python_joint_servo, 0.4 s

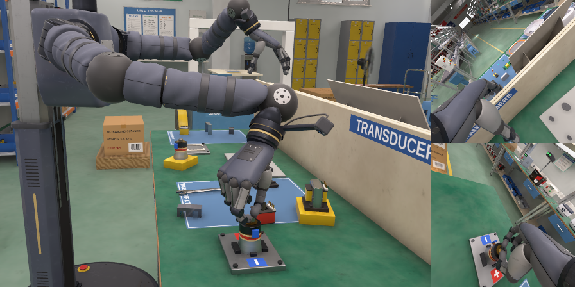R joints 71 56 -76 58 53 -106 127, 517 -593 63, 0 0 -100, -61 -79 0, 2, tips 18 34 106, 19 58 108, 6 45 62, -10 42 56, -22 42 51. L joints 86 25 -62 92 53 -97 55, 616 89 283, 0 0 -100, -100 0 0, 96, tips 15 12 123, 21 -106 124, 4 -106 125, -13 -107 122, -28 -104 102. Torso joints 656. Base. Camera 463 -1218 358, -1 97 -24, 100 2 2
right.servo_j([1.242, 0.981, -1.319, 1.019, 0.919, -1.856, 2.210])
right.gripper.move(0.002)
right.move_thumb(0.018, 0.034, 0.106)
right.move_index(0.019, 0.058, 0.108)
right.move_middle(0.006, 0.045, 0.062)
right.move_ring(-0.010, 0.042, 0.056)
right.move_little(-0.022, 0.042, 0.051)
left.servo_j([1.500, 0.437, -1.089, 1.602, 0.933, -1.694, 0.965])
left.gripper.move(0.096)
left.move_thumb(0.015, 0.012, 0.123)
left.move_index(0.021, -0.106, 0.124)
left.move_middle(0.004, -0.106, 0.125)
left.move_ring(-0.013, -0.107, 0.122)
left.move_little(-0.028, -0.104, 0.102)
torso.move(0.656)
base.move(0.000, 0.000, 0.000)

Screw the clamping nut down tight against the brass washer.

right.servo_j([1.212, 1.095, -1.335, 1.227, 0.868, -1.725, 2.029])
right.gripper.move(0.006)
right.move_thumb(0.018, 0.031, 0.106)
right.move_index(0.019, 0.060, 0.108)
right.move_middle(0.007, 0.044, 0.063)
right.move_ring(-0.010, 0.041, 0.056)
left.servo_j([1.501, 0.436, -1.089, 1.602, 0.933, -1.695, 0.966])
